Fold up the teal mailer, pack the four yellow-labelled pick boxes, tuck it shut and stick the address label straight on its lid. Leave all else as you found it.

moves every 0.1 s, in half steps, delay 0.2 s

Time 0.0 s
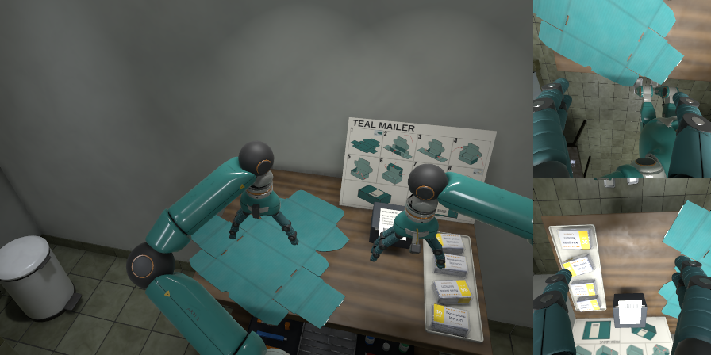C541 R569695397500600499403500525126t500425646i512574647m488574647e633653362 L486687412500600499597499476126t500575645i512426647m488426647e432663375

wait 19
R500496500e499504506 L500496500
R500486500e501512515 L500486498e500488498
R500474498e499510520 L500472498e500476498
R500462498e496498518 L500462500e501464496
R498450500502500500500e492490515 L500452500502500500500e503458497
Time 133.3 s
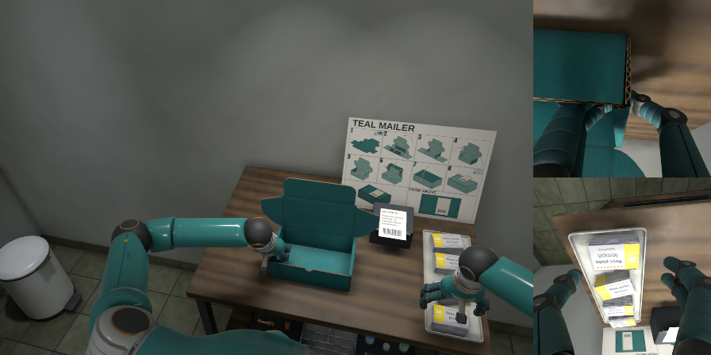C541 R597727384506598520404500529103t500439646i512559647m488559647e624653306 L491741440514590542404503527004t500510645i512490646m488490646e409682409

hold
hold
R505526497 L500500500
R509550496500502500500
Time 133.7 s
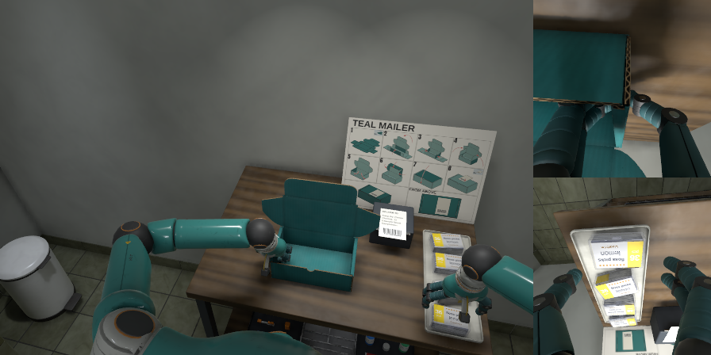C541 R598727384506598520404500529103t500439646i512559647m488559647e626653307 L492741439514590542403503526004t500510645i512490646m488490646e410682407

R508554500
R505546505
R503540507
R503536507
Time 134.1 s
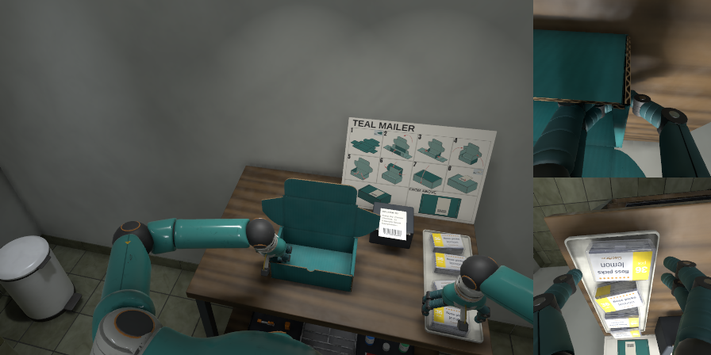C541 R599736384506598520404500530103t500439646i512559647m488559647e626656308 L492741439514590542403503526004t500510645i512490646m488490646e410682407

R501520504
R500508502
hold
Rt500505500m500496500
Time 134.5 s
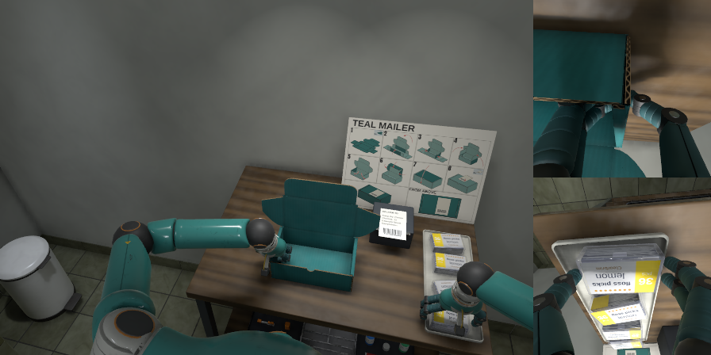C541 R600742385506598520404500530103t500439646i512560647m488559647e626660310 L492741439514590542403503526004t500510645i512490646m488490646e410682407

Rt500513500m500488500
Rm500488500
Rm500488500
Rt500497500i500496500m500498500
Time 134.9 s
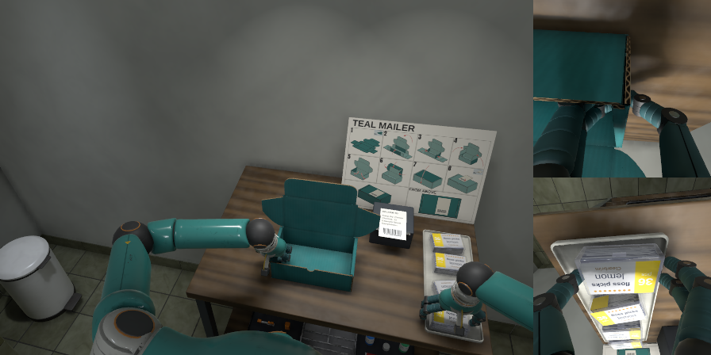C541 R600742385506598520404500530090t500448646i512560647m488551647e626660310 L492741439514590542403503526004t500510645i512490646m488490646e410682407

Rt500500501i500492501m500496501
Rt500505500i500491501m500494500
Rt500508500m500493500
R502502500t500508500i500492501m500493500
Rt500508500i500491501m500491500
Rt500508500m500490500
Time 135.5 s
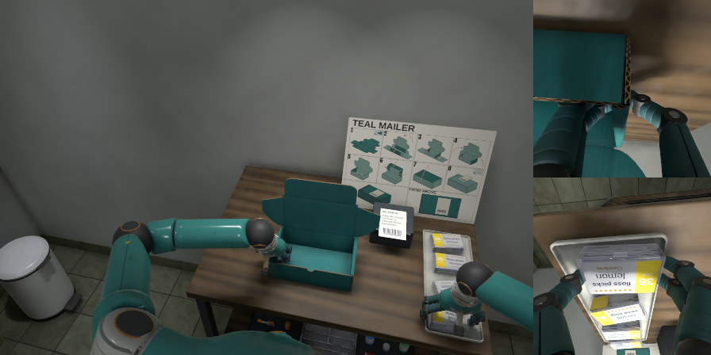C541 R599742386506598520404500530088t500448646i512557647m488551647e626660310 L492741439514590542403503526004t500510645i512490646m488490646e410682407

Rt500509500i500490501m500489500
Rt500511500i500489501m500487500
Rt500512500m500486500
Rt500513500i500490501m500484500
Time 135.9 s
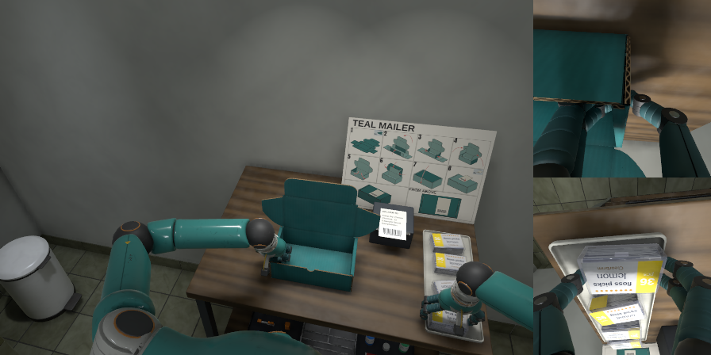C541 R599742386506598520404499530086t500449646i512555647m488551647e626660310 L492741439514590542403503526004t500510645i512490646m488490646e410682407

R504498499
R504476499t500515499i500489500m500482499
R498450501
R479430512500496498500t500518499i500490500m500480499
R460422522500494500500t500520499
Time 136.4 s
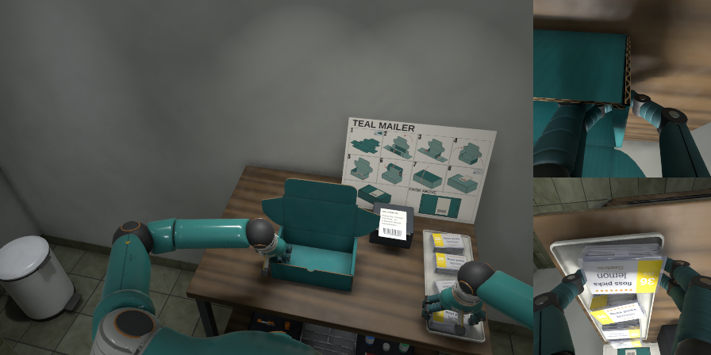C541 R600740385506598519405500530084t500449646i512551647m488550647e626659309 L492741439514590542403503526004t500510645i512490646m488490646e410682407

R445430532500494500500
R439446543500494500500t500522498i500489500m500479499
R434466556e484518578
R431482568e474524593
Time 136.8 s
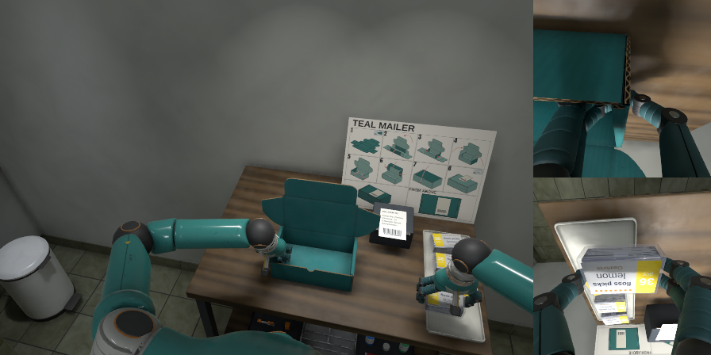C541 R591723391506598520403500526084t500449646i512551647m488550646e625657317 L492741439514590542403503526004t500510645i512490646m488490646e410682407

R428490574e468528595
R428492574e459524595
R428492572
R428490574
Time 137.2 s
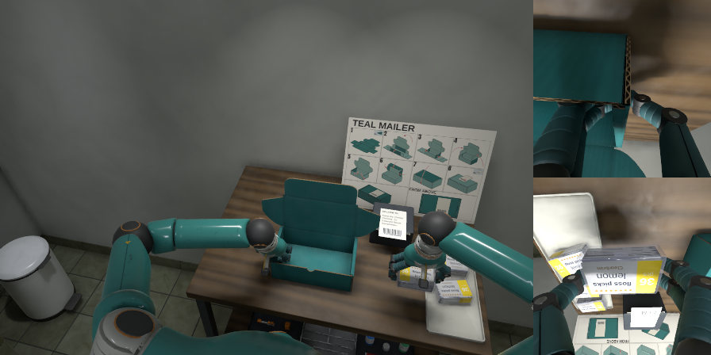C541 R575719405505598520403500525084t500450646i512551647m488550646e618662338 L492741439514590542403503526004t500510645i512490646m488490646e410682407

R429490574
R428490572
R420494562
R413500550
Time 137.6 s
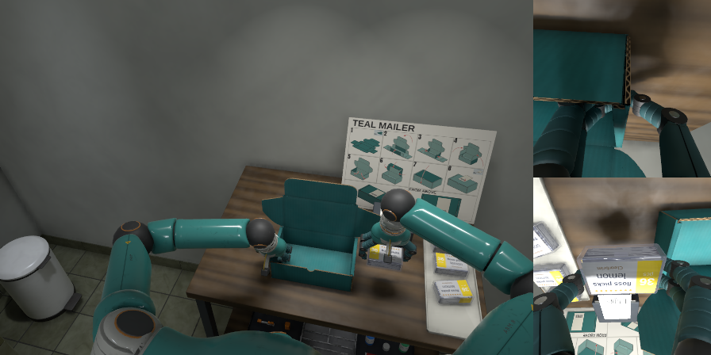C541 R560717421505598520403500525084t500450646i512551647m488550646e605665356 L492741439514590542403503526004t500510645i512490646m488490646e410682407

R410504545
R409502547
R409502547e417496548
R414502542e421492541
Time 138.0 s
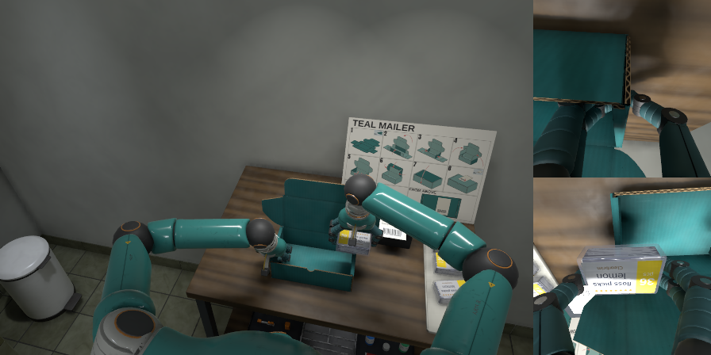C541 R543717431506598520403501525084t500450646i512551647m488550646e592666367 L492741439514590542403503526004t500510645i512490646m488490646e410682407

R447502525
R482504508
hold
hold
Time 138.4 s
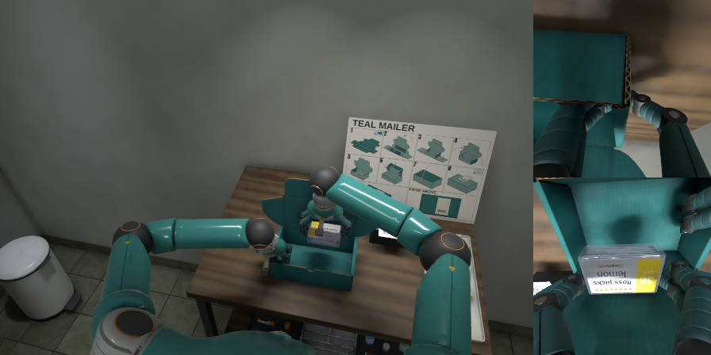C541 R526718440506598520403501525084t500450646i512551647m488550646e576665376 L492741439514590542403503526004t500510645i512490646m488490646e410682407

R502524500
R501550502
R502566500
R500568500
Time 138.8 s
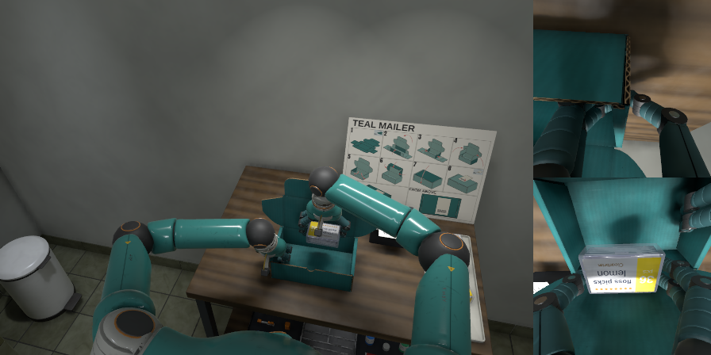C541 R527721440506598520403501525084t500450646i512551647m488550646e576668375 L492741439514590542403503526004t500510645i512490646m488490646e410682407

R500570500
R500562500
R500546502
R501530504
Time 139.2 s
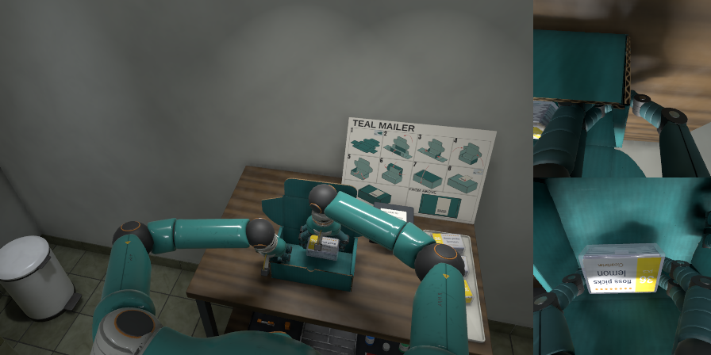C541 R527734440506598520403501525084t500450646i512551647m488550646e576675375 L492741439514590542403503526004t500510645i512490646m488490646e410682407

R504516511
R505506515t500516500i500492500m500484500
Rt500505500i500497500m500495500
R501502502t500499500i500501500m500501500
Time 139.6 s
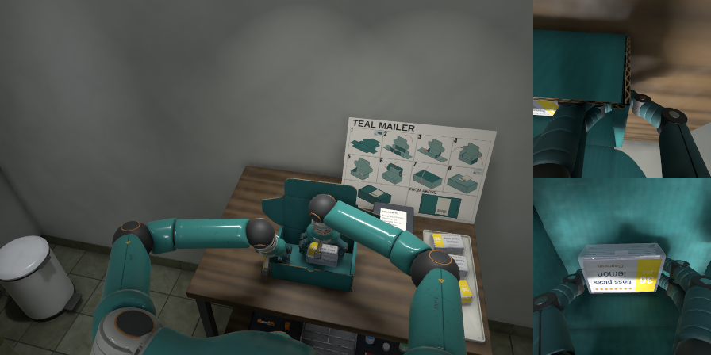C541 R527741441505598520403500525084t500450646i512551647m488550646e574678375 L492741439514590542403503526004t500510645i512490646m488490646e410682407

R500502498t500498500i500502500m500502500
Rt500497500i500503500m500503500
Rt500496500i500504500m500504500
Rt500492500i500508500m500507500
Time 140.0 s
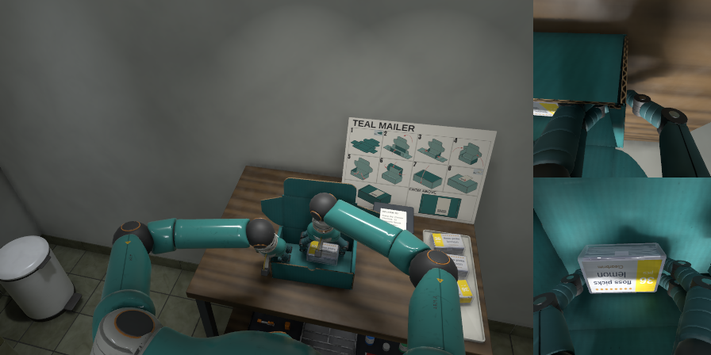C541 R527742442505598520403500525088t500448646i512553647m488552646e574678375 L492741439514590542403503526004t500510645i512489647m488490646e410682407

Ri500505500
Rt500496500
hold
hold
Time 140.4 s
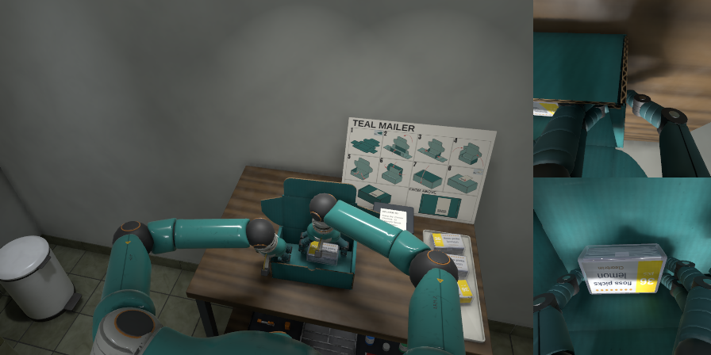C541 R527742442506598520403500525101t500441646i512559647m488558647e574679375 L492741439514590542403503526004t500510645i512489647m488490646e410682407

R497470495
R496436489
R496412483e518450500
R500408475
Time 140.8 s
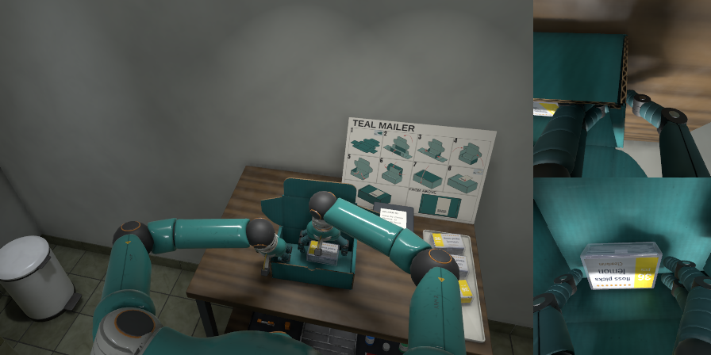C541 R527737441505598520403500525102t500440646i512559647m488559647e574678375 L492741439514590542403503526004t500510645i512489647m488490646e410682407

R521422472496500501500
R548450468491500502500
R576472466489500504500
R591488464487500503500
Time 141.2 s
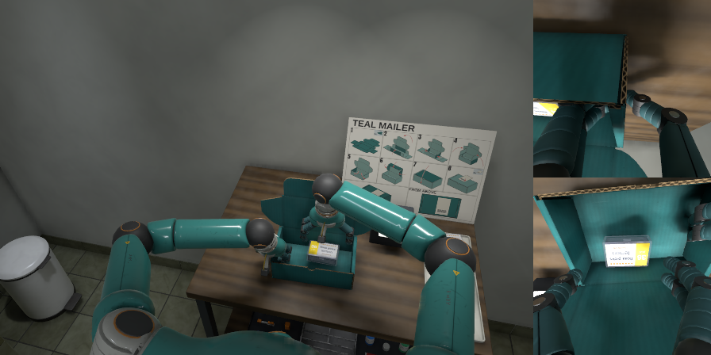C541 R531719435505598518403500525103t500440646i512559647m488559647e582667373 L492741439514590542403503526004t500510645i512489647m488490646e410682407

R599494463487500503500
R599496461487500503500
R599500461e564490447
R599504461496500501500e563490443
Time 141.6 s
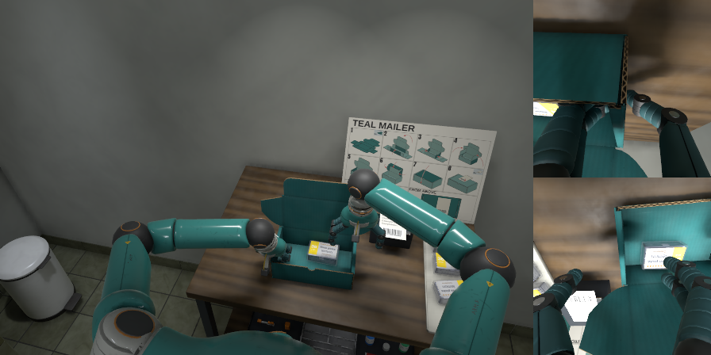C541 R549717428502599510403500525103t500440646i512559647m488559647e594666366 L492741439514590542403503526004t500510645i512489647m488490646e410682407

R597508461e557494439
R597510461
R597510461
R598512459
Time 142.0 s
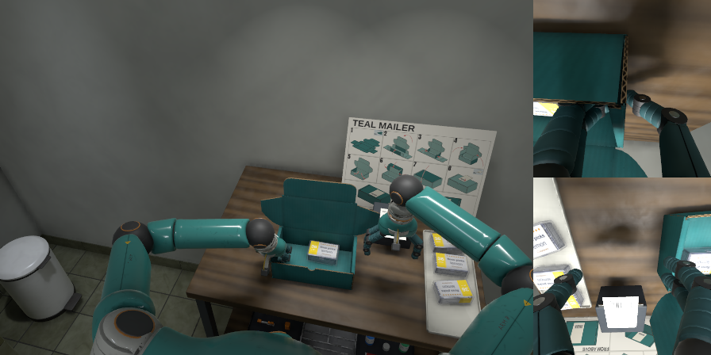C541 R571718419501600507403500525103t500440646i512559647m488559647e607665353 L492741439514590542403503526004t500510645i512489647m488490646e410682407

R599510461
R595512462498498500500
R581518468498488500500
R566522474500478498500
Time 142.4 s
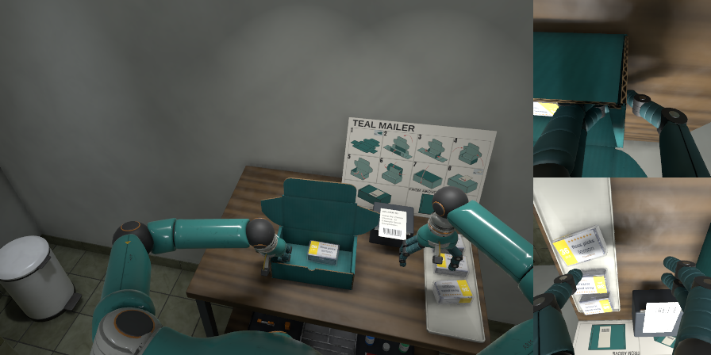C541 R592720411501600507403500524103t500440646i512559647m488559647e617664338 L492741439514590542403503526004t500510645i512489647m488490646e410682407

R552528477500470498500
R543528481500466500500
R525518487500478500500
hold
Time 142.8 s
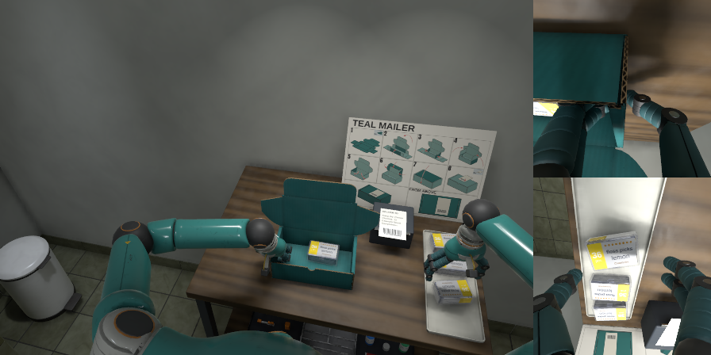C541 R607726405500600507400500503103t500440646i512559647m488559647e622664327 L492741439514590542403503526004t500510645i512489647m488490646e410682407

R500500500
hold
R500504500
R501524502e499504506
R503544505e498512510
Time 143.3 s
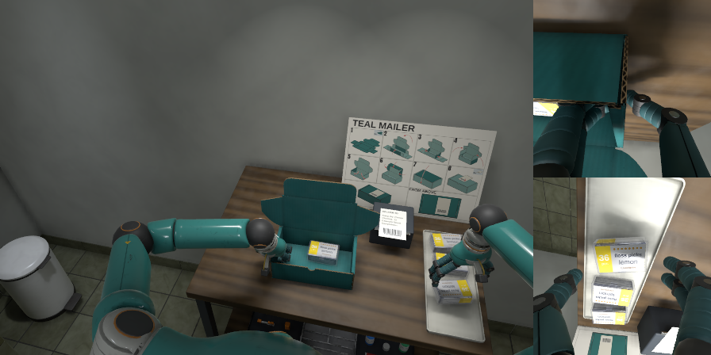C541 R608727404500600507400500500103t500440646i512559647m488559647e622664326 L492741439514590542403503526004t500510645i512489647m488490646e410682407

R503548507
R501546504 Lt500483492i500517492
R499542504
R500536502
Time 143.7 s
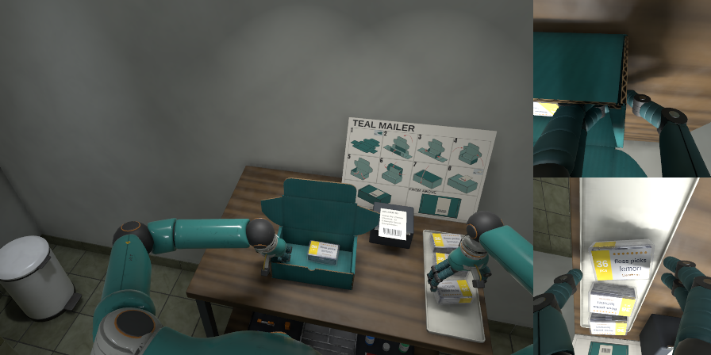C541 R609734405500600507400500500103t500440646i512559647m488559647e622666328 L492741439514590542403503526004t500510645i512489647m488490646e410682407

R500520502
R500508500
hold
Rt500505500i500496500m500495500
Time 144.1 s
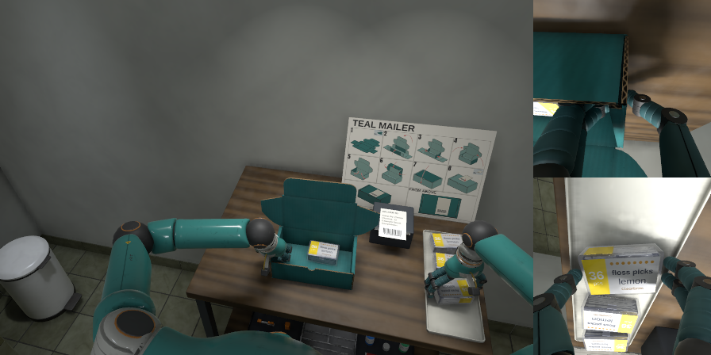C541 R608742405500600507400500500103t500440646i512559647m488559647e621670329 L492741439514590542403503526004t500511645i512490646m488490646e410682407

Rt500512500i500489500m500488500
Ri500488500m500487500
Rt500508500i500488500m500488500
Rt500497500i500499500m500498500
Rt500506501i500494501m500493501
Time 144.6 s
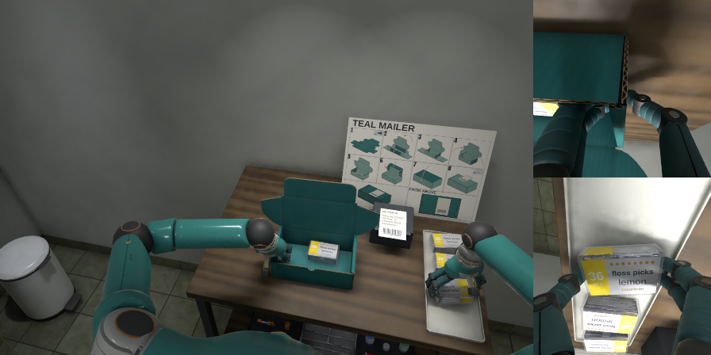C541 R608742405500600507400500500086t500448646i512551647m488551646e621670329 L492741439514590542403503526004t500511645i512490646m488490646e410682407

Rt500516500i500489500m500488500
Rt500520500i500487500m500486500
Rt500522498i500483499m500482499
Rt500522498m500481499
R500502500
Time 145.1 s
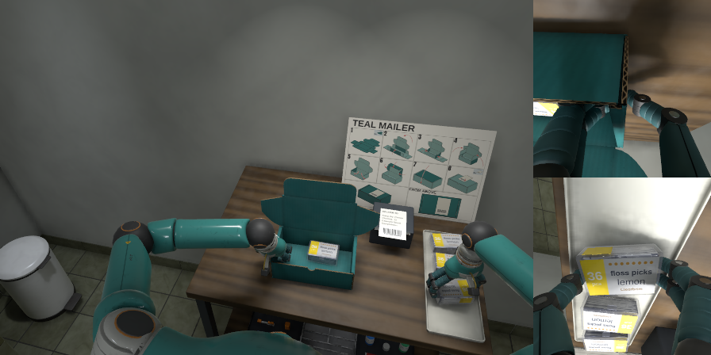C541 R608742405500600507400500500083t500448646i512549647m488549647e621670329 L492741439514590542403503526004t500511645i512490646m488490646e410682407

Ri500483499
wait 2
R500476500
R498448501500502500500
R482430506500512500500
R462428512500524500500
R449430517500528500500
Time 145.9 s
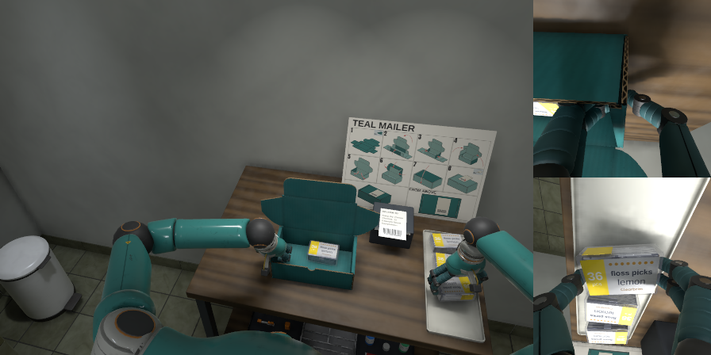C541 R608735406500600507400500502083t500448646i512549647m488549647e622666329 L492741439514590542403503526004t500511645i512490646m488490646e410682407

R439440523498526500500
R425462530e476492550
R413482537500504502500e470500559
R408490542
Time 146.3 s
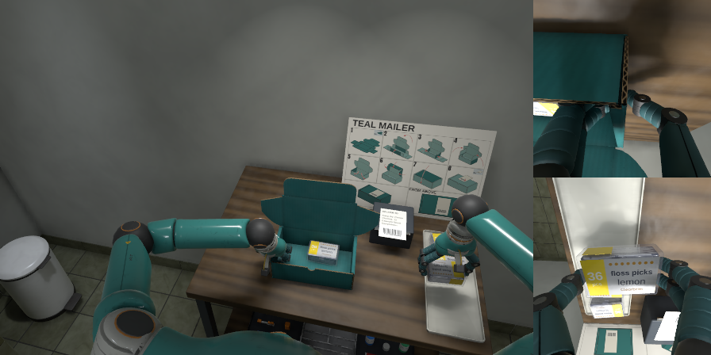C541 R598722409502600507402500520083t500448646i512549647m488549647e620663333 L492741439514590542403503526004t500511645i512490646m488490646e410682407

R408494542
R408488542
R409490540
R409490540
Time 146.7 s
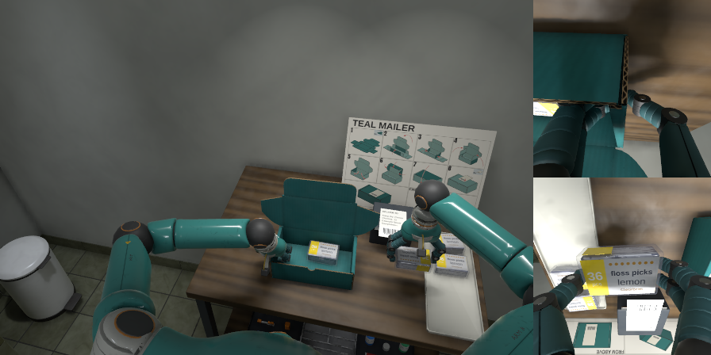C541 R579719418501600507402500521083t500448646i512549647m488549647e612665347 L492741439514590542403503526004t500511645i512490646m488490646e410682407

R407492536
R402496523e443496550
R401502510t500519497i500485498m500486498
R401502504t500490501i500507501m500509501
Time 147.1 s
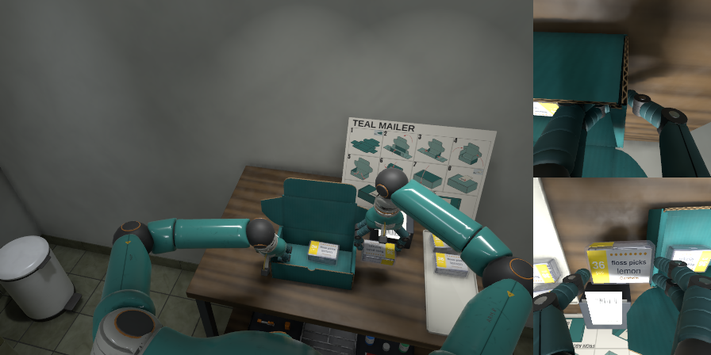C541 R559717426501600506402500521064t500459645i512541647m488540646e600666361 L492741439514590542403503526004t500511645i512490646m488490646e410682407

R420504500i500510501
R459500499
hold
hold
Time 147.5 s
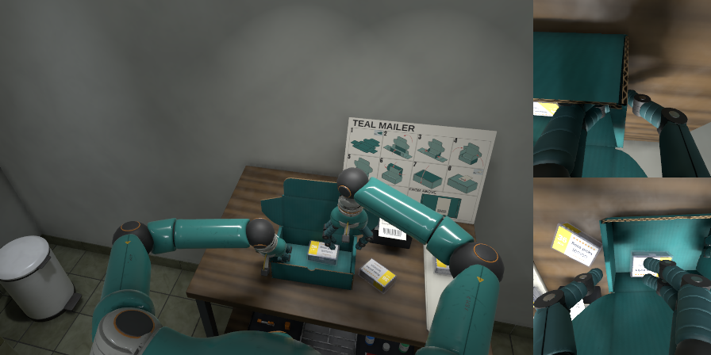C541 R537717427502600507402500521062t500460645i512539647m488539647e588666370 L492741439514590542403503526004t500511645i512490646m488490646e410682407

R518502494500514500500t500495500i500506500m500505500 L496500501t500482491i500518492
R533502489500530500500t500487500i500514500m500513500 L489500504t500481490i500518491m500514493
R542504487500536500500t500483500i500517500m500517500 L487500503
R542504485500534500500 L487500503
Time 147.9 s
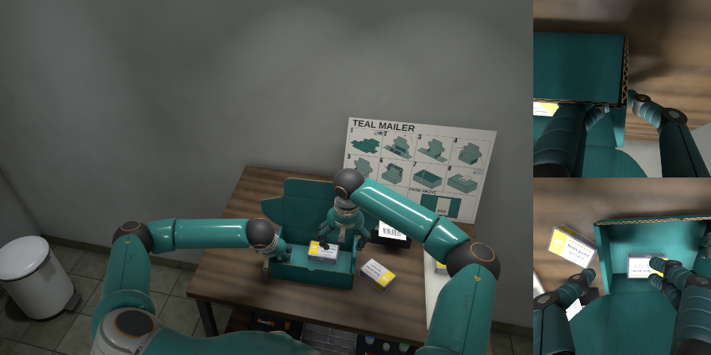C541 R538717427502600507403500525069t500456646i512542647m488543647e589666369 L492741439514590542403503526004t500511645i512490646m488490646e410682407

R544504486500534500500 L487500503
R542502487500534500500 L487500503
R542504487500534500500 L487500503
R542506487500534500500 L487500503
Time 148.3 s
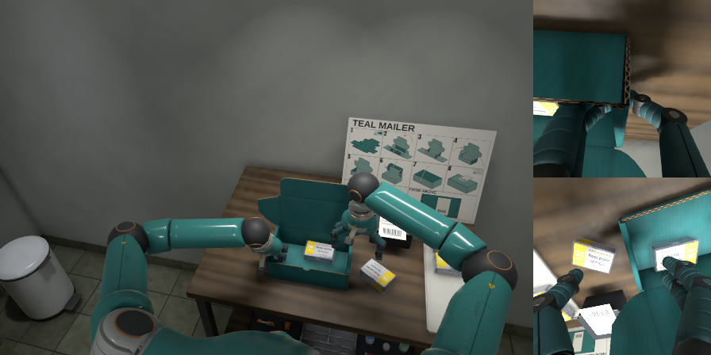C541 R548718424504600506413500550101t500440646i512559647m488559647e595667364 L489741440514590542403503526004t500510645i512490646m488490646e407681406

R538512488500530500500 L487500503
R535522490500522500500 L489500502
R530538493500512500500 L491500502
R524546495
